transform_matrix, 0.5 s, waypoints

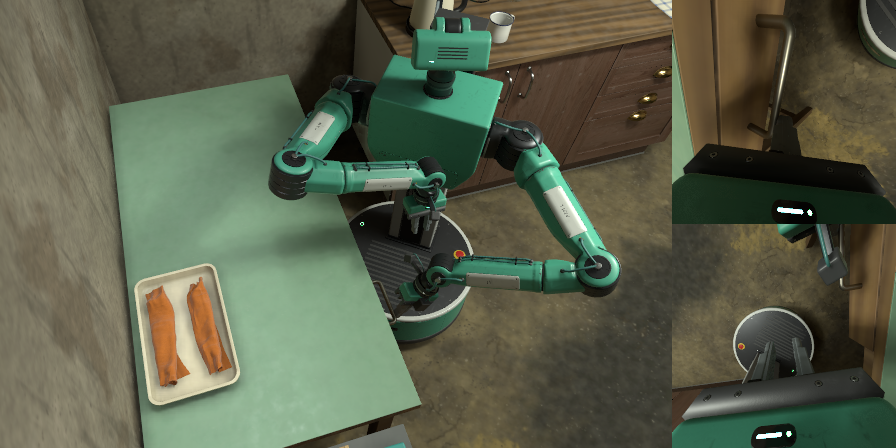R 284 64 851, 8 6 -99, 63 -78 1, 26. L 499 77 716, 31 -38 -87, -56 67 -49, 0. Base. Camera 1273 152 2139, -57 -20 -80, -36 93 2
right matrix: 0.773 0.629 0.083 0.284 0.627 -0.777 0.059 0.064 0.102 0.007 -0.995 0.851; gripper: 0.026
left matrix: -0.770 -0.557 0.311 0.499 -0.638 0.667 -0.384 0.077 0.007 -0.494 -0.869 0.716; gripper: 0.000
base: 0.000 0.000 0.000

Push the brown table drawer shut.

right matrix: 0.771 0.630 0.093 0.284 0.628 -0.777 0.051 0.063 0.104 0.019 -0.994 0.851
left matrix: -0.778 -0.553 0.297 0.507 -0.628 0.670 -0.396 0.061 0.020 -0.495 -0.869 0.718
base: 0.000 0.000 0.001
